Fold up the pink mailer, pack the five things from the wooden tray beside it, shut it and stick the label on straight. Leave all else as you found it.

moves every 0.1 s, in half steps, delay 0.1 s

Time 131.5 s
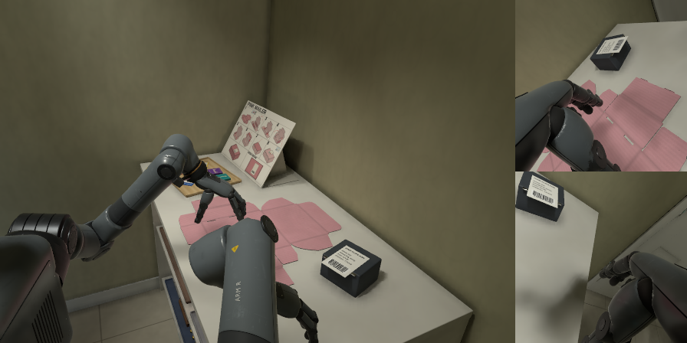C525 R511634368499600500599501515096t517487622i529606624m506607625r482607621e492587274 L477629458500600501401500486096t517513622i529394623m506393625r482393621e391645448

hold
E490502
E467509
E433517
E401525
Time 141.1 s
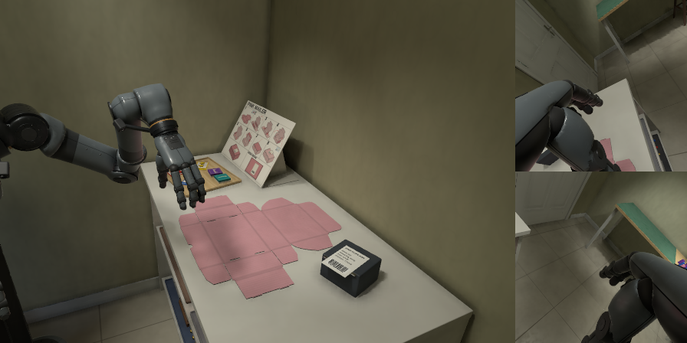C525 R399602357499600500568501427096t517487622i529606623m506607625r482607621e311555320 L454597436500600500433500574096t517513622i529394623m506393625r482393621e398613502

B505500538
R501500501 L500500503 B507500545
B508500551
R503500500 B508500557
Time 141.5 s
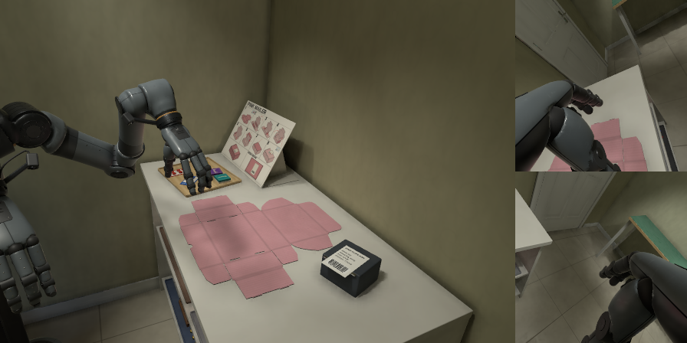C525 R411602369499600500577501436096t517487622i529606623m506607625r482607621e329555320 L455597454500600500423500564096t517513622i529394623m506393625r482393621e391613512

B509500562
L500500503 B510500568
R500500503 L500500503 B511501572
B511501576
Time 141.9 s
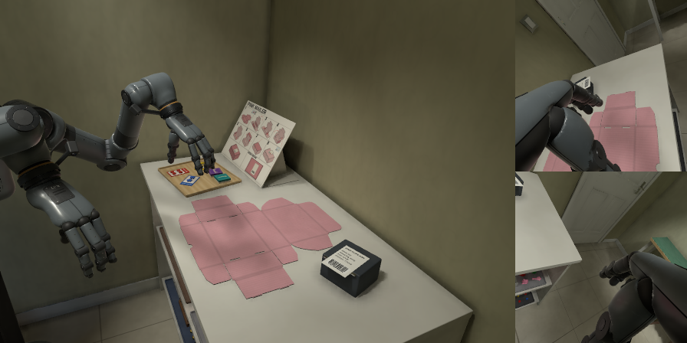C525 R426602390499600500588501453096t517487622i529606623m506607625r482607621e356555326 L451597482500600500412500547096t517513622i529394623m506393625r482393621e377613525

B511501579
B512501581
B512501582
B512501582
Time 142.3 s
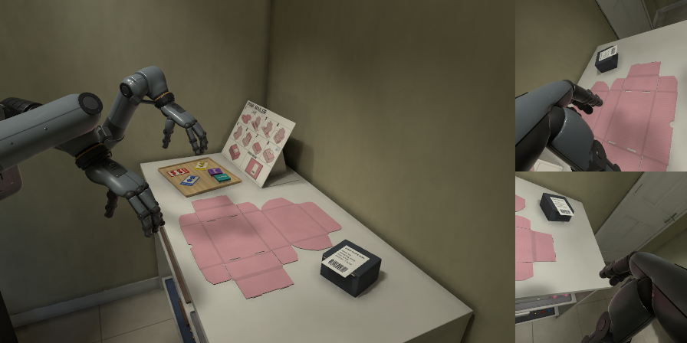C525 R438602418499600500597501476096t517487622i529606623m506607625r482607621e385555338 L440597514500600500403500524096t517513622i529394623m506393625r482393621e357613537

B512501582
B512501582
B512501580
B511501577
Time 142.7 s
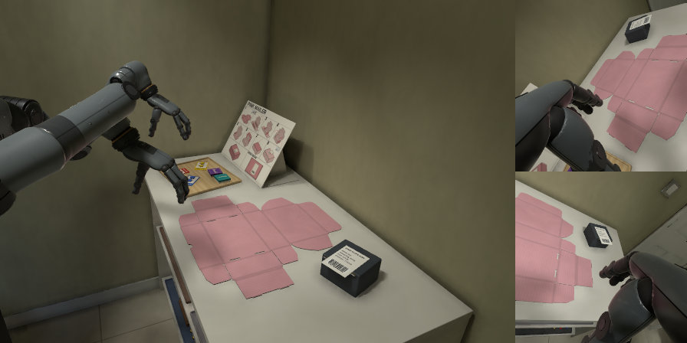C525 R442602448499600500600501501096t517487622i529606623m506607625r482607621e411555359 L421597542500600500400500500096t517513622i529394623m506393625r482393621e334613544

B510501573
B510501569
B510501565
B509501559
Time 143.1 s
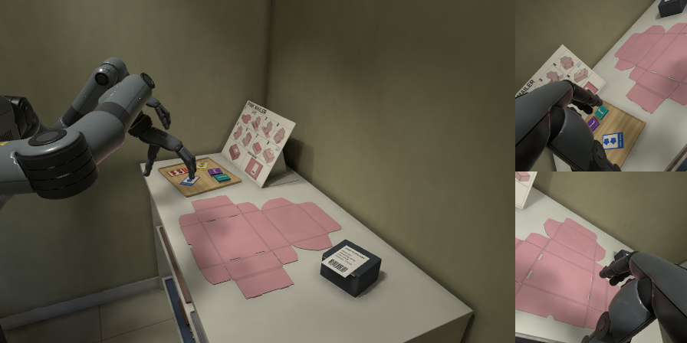C525 R440602475499600499597501522096t517487622i529606623m506607625r482607621e429555381 L399597562500600500402500478096t517513622i529394623m506393625r482393621e314613546

B508501553
B507501547
L501498498 B506501540
B504501533
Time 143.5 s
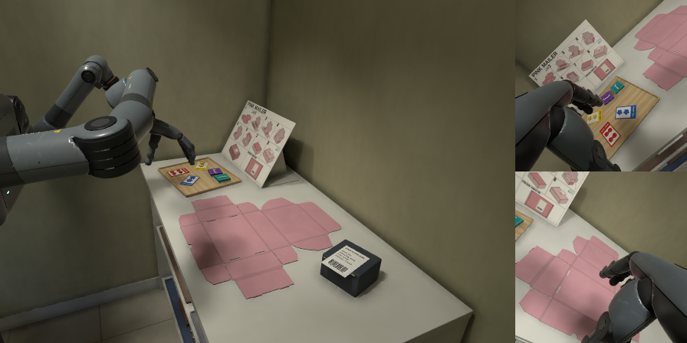C525 R435602493499600499593501537096t517487622i529606623m506607625r482607621e438555398 L382597573500600500407500464096t517513622i529394623m506393625r482393621e300613544

R501500496 B503500525
B503500518
L501500498 B502500511
L503500497
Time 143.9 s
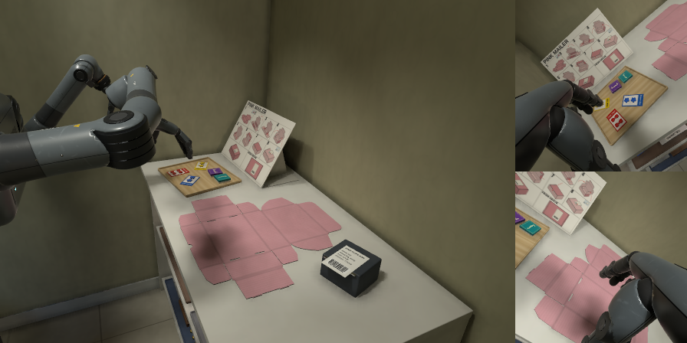C525 R433602500499600499591501542096t517487622i529606623m506607625r482607621e441555405 L374597576500600501409500458096t517513622i529394623m506393625r482393621e295613543

R501498498
hold
hold
hold
